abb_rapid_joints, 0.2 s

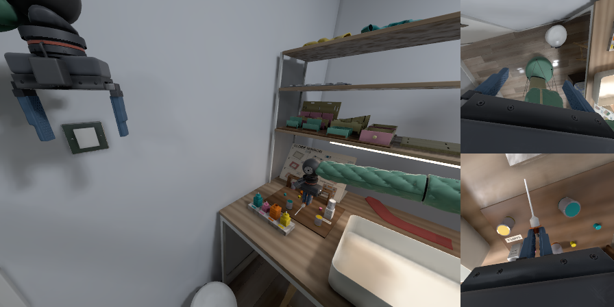R joints 92 79 -100 104 84 -82 -84, 689 -605 95, 3 -6 -100, 94 33 1, 9. L joints 130 48 -86 120 -49 104 -101, 497 153 563, 0 0 -100, 0 -100 0, 110. Torso joints 607. Base. Camera 149 -29 627, 90 -26 -35, -27 -96 0
T_ROB_R: MoveAbsJ [91.9,78.7,-99.6,103.7,84.4,-82.2,-83.8], vmax, fine, tool0;
T_ROB_R: g_MoveTo 9.4;
T_ROB_L: MoveAbsJ [130.1,48.1,-85.8,120.4,-48.9,104.0,-101.4], vmax, fine, tool0;
T_ROB_L: g_MoveTo 110.0;
Set_torso [607.4];
Set_base [0.0,0.0,0.0];

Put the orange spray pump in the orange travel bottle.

T_ROB_R: MoveAbsJ [94.9,77.9,-101.1,112.5,69.9,-84.8,-84.1], vmax, fine, tool0;
T_ROB_R: g_MoveTo 5.6;
T_ROB_L: MoveAbsJ [130.1,47.9,-85.8,120.4,-49.0,103.9,-101.3], vmax, fine, tool0;
